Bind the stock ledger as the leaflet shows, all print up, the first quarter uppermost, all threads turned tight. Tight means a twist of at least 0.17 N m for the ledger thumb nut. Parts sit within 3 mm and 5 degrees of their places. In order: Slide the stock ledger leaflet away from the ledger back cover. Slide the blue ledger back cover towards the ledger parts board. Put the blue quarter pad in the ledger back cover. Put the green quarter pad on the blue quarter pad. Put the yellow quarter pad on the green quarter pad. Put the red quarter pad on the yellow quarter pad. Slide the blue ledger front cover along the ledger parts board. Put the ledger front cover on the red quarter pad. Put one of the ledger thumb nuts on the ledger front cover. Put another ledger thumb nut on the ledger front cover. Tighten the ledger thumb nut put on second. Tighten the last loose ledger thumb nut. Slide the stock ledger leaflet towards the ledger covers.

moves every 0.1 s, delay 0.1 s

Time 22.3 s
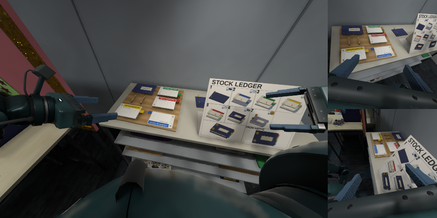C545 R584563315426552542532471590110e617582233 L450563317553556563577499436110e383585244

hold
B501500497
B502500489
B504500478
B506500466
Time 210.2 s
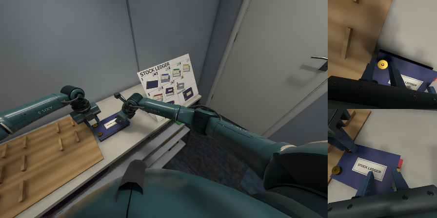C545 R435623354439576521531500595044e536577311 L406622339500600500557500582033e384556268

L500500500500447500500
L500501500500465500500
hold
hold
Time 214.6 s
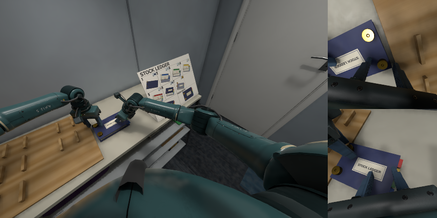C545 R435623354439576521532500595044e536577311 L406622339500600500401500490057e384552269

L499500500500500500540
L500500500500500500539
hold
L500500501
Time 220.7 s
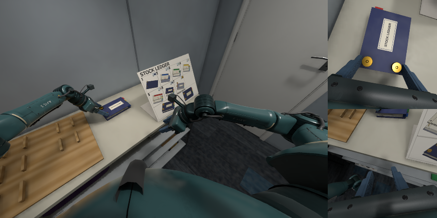C545 R499602324439577520532500595044e605569297 L406620369535587536572499431096e393559276

L499500503
hold
hold
L499500500500499501500
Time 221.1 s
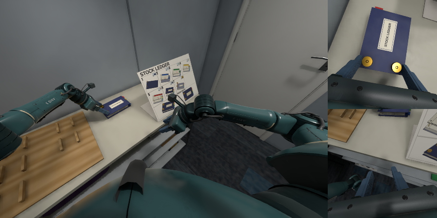C545 R499602324439577520532500595044e605569297 L406620372535586536572499431096e396559279

hold
hold
hold
L500500501501500500514
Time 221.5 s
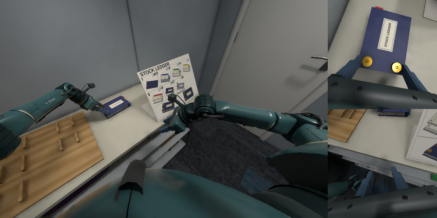C545 R500602324439577520532500595044e605569297 L405620371534587536573500431096e396559279

hold
L500501500
hold
hold
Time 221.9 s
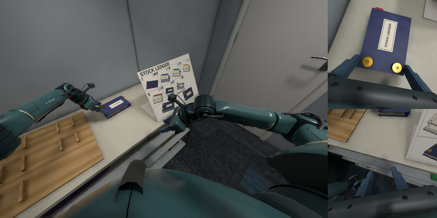C545 R500603324439577520532500595044e605569297 L405620372535586537573500431110e396559279

hold
L500493500
L500481500
L509471499500499497500
L524468496500498492500
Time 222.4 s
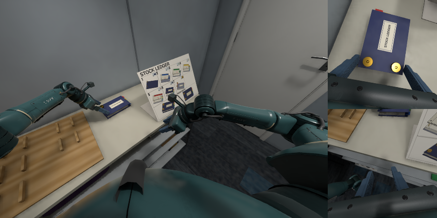C545 R500603324439577520532500595044e605569297 L405617372534586537573500431110e395558278

L538471493500497487500
L547474491501497483500
L552478489501497481500e488502486
L554482489502497481500
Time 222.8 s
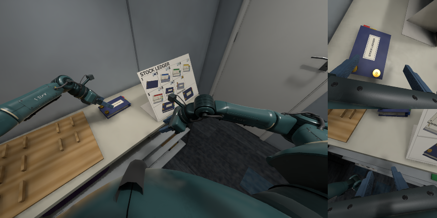C545 R500602324439577520531500595044e605569297 L419605369547580539574488434110e389556273

L554485490503497481500
L554487490503497480500
L553489489503497480500
L552492489504497481500
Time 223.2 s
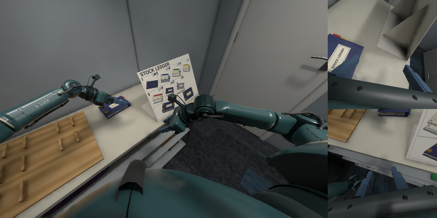C545 R499603324439577520531500595044e605569297 L442598365564563544572471437110e386559269

L552497490505497482500
L551502490505497482500
L544504491504497484500
L532505493503498488500
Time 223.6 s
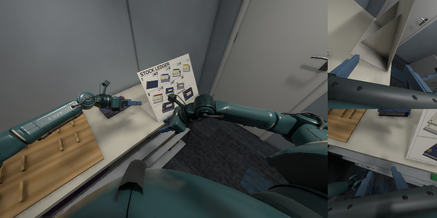C545 R500603324439577520532500595044e605569297 L463596361576541550565456437110e388569266

L520503496503499492500
L509501498
hold
hold
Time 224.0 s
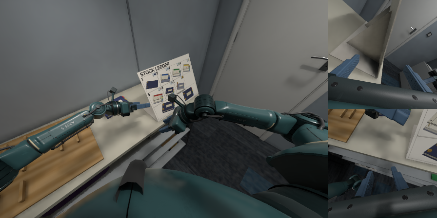C545 R499603324439577520532500595044e605569297 L473598359579530553560451437110e392576265

hold
L505501506500500500460
L512501512500500500460
L516500514500500500460
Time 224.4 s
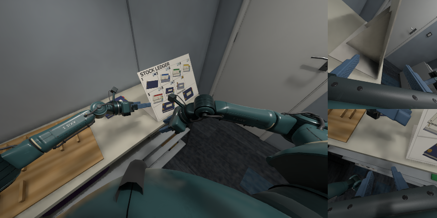C545 R500603324439577520532500595044e605569297 L474598360579530553560451437105e393576266

L515500514500500500460
L514499514500500500460
L515500513500500500460
L515500513500500501460
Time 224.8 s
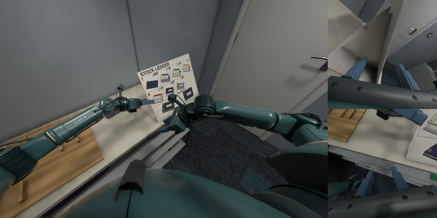C545 R500603324439577520532500595044e605569297 L480598366580529553560451437069e399577272

L513500512500500501462
L507500507
L502501502
hold
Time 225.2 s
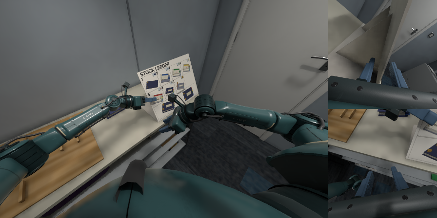C545 R499603324439577520532500595044e605569297 L485598370579530553560451437033e404576276

hold
L500500500500500500474
hold
hold
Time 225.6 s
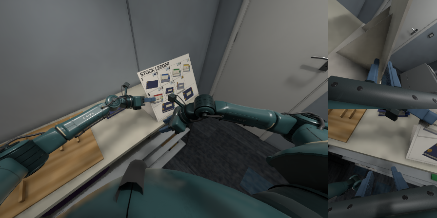C545 R499603324439577520532500595044e605569297 L485598370579530553560451437013e404576276

hold
hold
L499501501500499500500
hold
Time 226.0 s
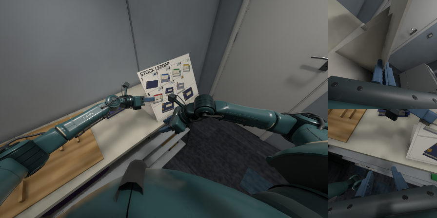C545 R499603324439577520532500595044e605569297 L485598370580530552560451437003e404576276

hold
L499501499
L491501492
L482500484
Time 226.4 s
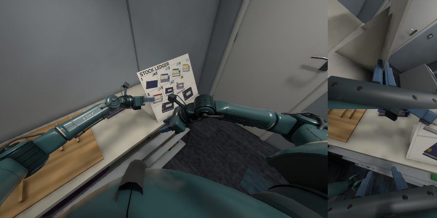C545 R500603324439577520532500595044e605569297 L484598370579530553560450438003e404576276

L475500478
L473500476
L472500475
L472500475
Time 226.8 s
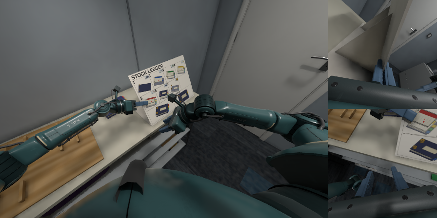C545 R500603324439576520531500595044e605569297 L474598360579530553560450438003e395576268

L472500475
L473500475
L472500475
L472501475
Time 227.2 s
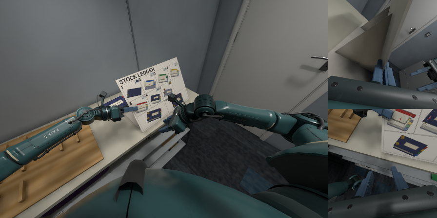C545 R499603324439576520531500595044e605569297 L463598350579530553560450438003e385576256

L472501475
L473500476
L477500479
L482501485
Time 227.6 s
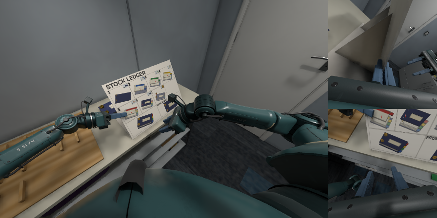C545 R499603324439576520531500595044e605569297 L451598339579530553560451437003e378574243

L490501492
hold
hold
hold
L500500500500500501540
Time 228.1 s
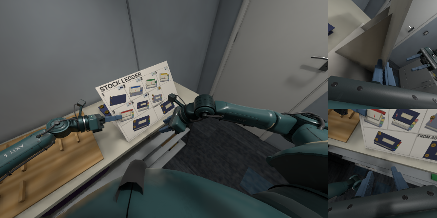C545 R500603324439577520532500595044e605569297 L448598336579530553560451437003e376573238

L500500500500500501540
L500500500500500501540
L500500500500500500533
hold
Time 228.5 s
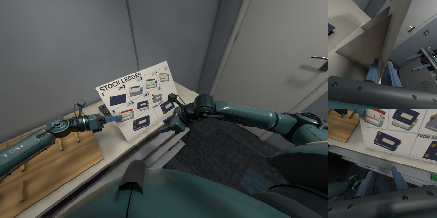C545 R500603324439577520532500595044e605569297 L448598336579530553561451438025e376573238

hold
hold
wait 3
L496500496
L489500489
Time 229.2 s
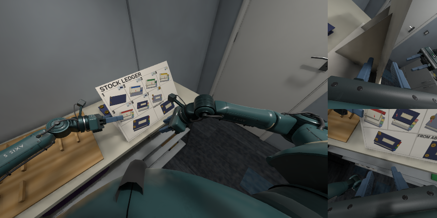C545 R499603324439577520532500595044e605569297 L448598336579530553561451438044e376573238

L481500484
L475499483
L471497487
L467496493
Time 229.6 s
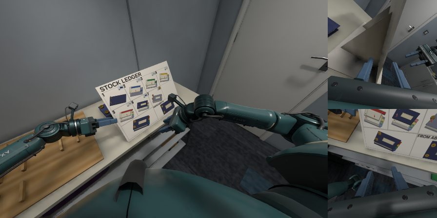C545 R500603324439577520531500595044e605569297 L441598331579530553561451438044e373571231

L468495498
L474496500
L484497500
L493499500
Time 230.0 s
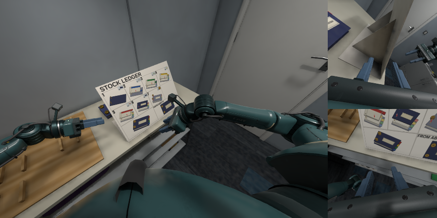C545 R500603324439577520532500595044e605569297 L429596329579530553561451437044e372568227

hold
L500500500
hold
hold
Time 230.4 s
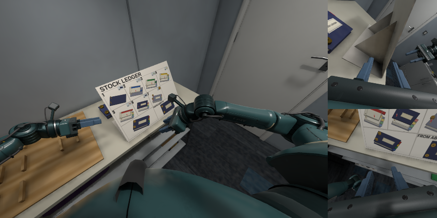C545 R500603324439577520532500595044e605569297 L427595329579530553560451437044e372567226

hold
hold
hold
hold
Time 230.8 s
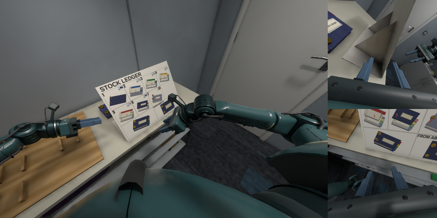C545 R500603324439577520532500595044e605569297 L427595329579530553560451437044e371567226

hold
hold
hold
hold
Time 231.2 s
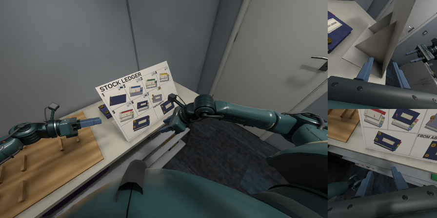C545 R500603324439577520532500595044e605569297 L427595329579530553560451437044e371567226

done
